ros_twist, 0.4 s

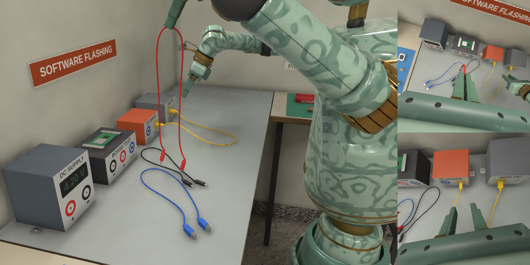R 578 -189 169, 47 11 -88, 22 -98 -1, 30. L 517 100 433, 47 1 -88, 2 -100 0, 3. Base. Camera 244 851 511, 24 -88 -42, -97 -26 0

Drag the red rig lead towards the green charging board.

right_twist: {linear: {x: 0.000, y: 0.000, z: 0.000}, angular: {x: 0.00, y: 0.00, z: 0.00}}
right_gripper: {position: 0.030}
left_twist: {linear: {x: -0.024, y: -0.026, z: 0.003}, angular: {x: -0.01, y: 0.02, z: 0.02}}
left_gripper: {position: 0.000}
cmd_vel: {linear: {x: 0.000, y: 0.000}, angular: {z: 0.000}}
